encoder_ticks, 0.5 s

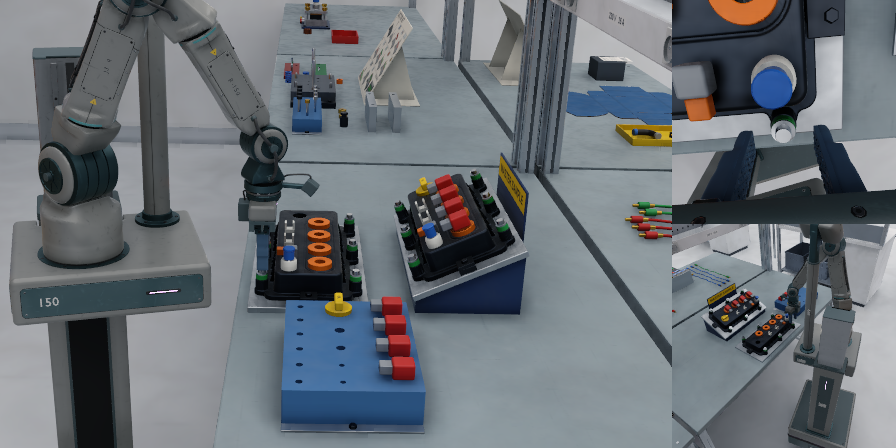R joints -35 21 43 137 -29 31 26, 156 318 84, 0 0 -100, 97 -25 0, 44. Torso joints 556. Base. Camera 1747 -28 780, -89 27 -36, 28 96 3
1652,2283,2538,3609,1724,2395,2340,44,556,0,0,2048

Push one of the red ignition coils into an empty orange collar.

1775,2272,2618,3456,1805,2565,2190,44,556,0,0,2048
